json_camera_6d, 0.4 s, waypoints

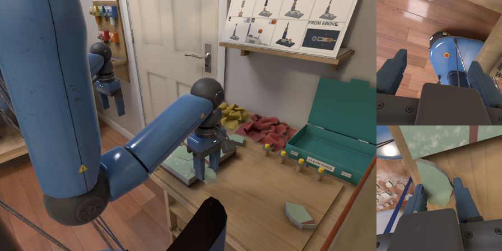R 52 123 636, 4 86 50, 78 -34 53, 42. L -305 -67 945, 4 86 50, 78 29 -56, 94. Base. Camera 1318, -4 -86 -50
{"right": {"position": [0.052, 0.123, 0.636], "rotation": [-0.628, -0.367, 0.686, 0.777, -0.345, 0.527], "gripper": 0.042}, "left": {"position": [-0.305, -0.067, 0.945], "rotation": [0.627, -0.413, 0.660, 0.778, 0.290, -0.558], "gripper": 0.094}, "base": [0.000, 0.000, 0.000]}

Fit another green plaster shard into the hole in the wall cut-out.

{"right": {"position": [0.033, 0.094, 0.685], "rotation": [-0.067, -0.499, 0.864, 0.997, -0.064, 0.040], "gripper": 0.032}, "left": {"position": [-0.305, -0.067, 0.945], "rotation": [0.627, -0.413, 0.660, 0.778, 0.290, -0.558], "gripper": 0.094}, "base": [0.000, 0.000, 0.000]}
